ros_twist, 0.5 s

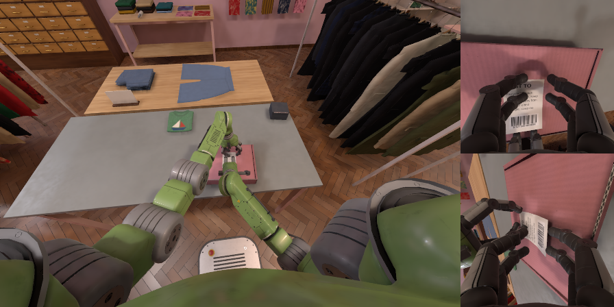R 501 -54 102, 72 -6 -69, -69 6 -72, 32, tips 19 -22 147, 18 26 146, -18 22 146, -18 -22 146. L 595 -85 84, -1 -19 -98, -8 -98 19, 30, tips 18 23 147, 18 -23 147, -18 -24 147, -18 23 146. Base. Camera 103 -10 810, 55 -7 -83, -12 -99 0

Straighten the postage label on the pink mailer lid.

right_twist: {linear: {x: -0.036, y: -0.002, z: 0.010}, angular: {x: 0.00, y: 0.00, z: 0.00}}
right_gripper: {position: 0.028}
right_thumb: {thumb_x: 0.000, thumb_y: 0.000, thumb_z: 0.000}
right_index: {index_x: 0.000, index_y: -0.002, index_z: 0.000}
right_middle: {middle_x: 0.000, middle_y: 0.000, middle_z: 0.000}
right_ring: {ring_x: 0.000, ring_y: 0.000, ring_z: 0.000}
left_twist: {linear: {x: 0.000, y: 0.000, z: 0.000}, angular: {x: 0.00, y: 0.00, z: 0.00}}
left_gripper: {position: 0.031}
left_thumb: {thumb_x: 0.000, thumb_y: 0.000, thumb_z: 0.000}
left_index: {index_x: 0.000, index_y: 0.000, index_z: 0.000}
left_middle: {middle_x: 0.000, middle_y: 0.000, middle_z: 0.000}
left_ring: {ring_x: 0.000, ring_y: 0.000, ring_z: 0.000}
cmd_vel: {linear: {x: 0.000, y: 0.000}, angular: {z: 0.000}}
